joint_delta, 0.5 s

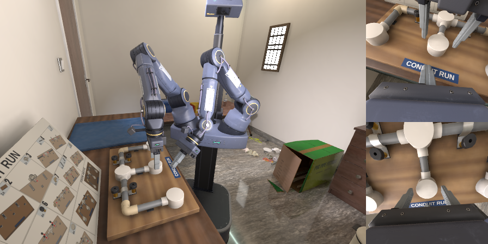R joints 10 39 19 99 -41 54 -89, 480 -191 68, 0 -1 -100, -84 -54 0, 73. L joints -65 65 -35 117 -26 -31 35, 439 -117 35, 52 -49 -70, -67 -74 1, 0. Torso joints 533. Base. Camera 1032 40 478, -91 -19 -36, -22 97 4

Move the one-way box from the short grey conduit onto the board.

R502531482506479457521500 L510514510491492517505500 T499 B500500500
